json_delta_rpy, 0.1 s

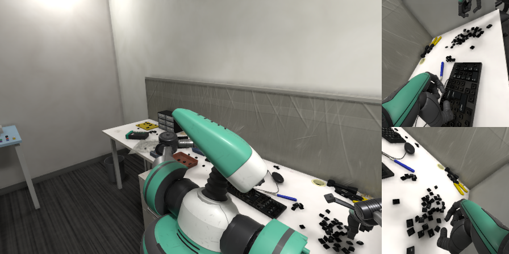R 551 -287 87, 1 1 -100, 99 14 1, 10, tips 18 29 107, 17 65 108, 7 43 74, -10 40 66, -22 39 59. L 553 115 80, -1 0 -100, -71 71 1, 9, tips 17 -29 106, 18 -64 108, 7 -43 74, -10 -40 66, -21 -39 60. Base. Camera -255 -308 702, 64 70 -33, 74 -68 -1

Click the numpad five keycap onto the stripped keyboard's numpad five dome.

{"left": {"position": {"x": -1.5, "y": 5.0, "z": 1.3}, "rotation": {"roll": -0.3, "pitch": -0.5, "yaw": -8.5}}}
